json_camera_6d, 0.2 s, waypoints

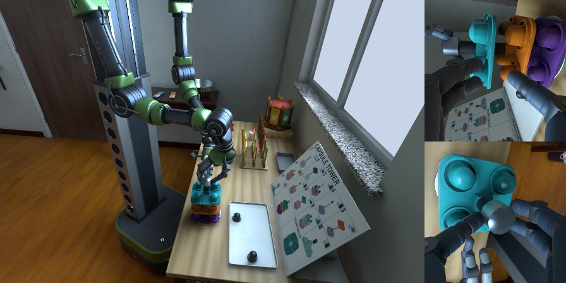R -16 141 800, -44 81 38, -86 -26 -43, 27, tips 0 -20 144, 12 24 146, -12 22 147. L -18 145 913, -2 64 -76, -2 76 64, 27, tips 0 23 146, 12 -22 147, -12 -22 146. Base. Camera 722, 3 -85 -53
{"right": {"position": [-0.016, 0.141, 0.800], "rotation": [0.250, 0.521, -0.816, -0.862, -0.265, -0.433], "gripper": 0.027, "thumb": [0.000, -0.020, 0.144], "index": [0.012, 0.024, 0.146], "middle": [-0.012, 0.022, 0.147]}, "left": {"position": [-0.018, 0.145, 0.913], "rotation": [-0.999, -0.032, 0.001, -0.024, 0.764, 0.645], "gripper": 0.027, "thumb": [0.000, 0.023, 0.146], "index": [0.012, -0.022, 0.147], "middle": [-0.012, -0.022, 0.146]}, "base": [0.000, 0.000, 0.000]}

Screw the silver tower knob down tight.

{"right": {"position": [-0.015, 0.144, 0.797], "rotation": [-0.174, 0.509, -0.843, -0.882, -0.461, -0.096], "gripper": 0.011, "thumb": [0.000, -0.013, 0.143], "index": [0.012, 0.020, 0.145], "middle": [-0.012, 0.018, 0.145]}, "left": {"position": [-0.018, 0.145, 0.913], "rotation": [-1.000, -0.031, 0.002, -0.023, 0.764, 0.645], "gripper": 0.028, "thumb": [0.000, 0.023, 0.146], "index": [0.012, -0.022, 0.147], "middle": [-0.012, -0.022, 0.146]}, "base": [0.000, 0.000, 0.000]}
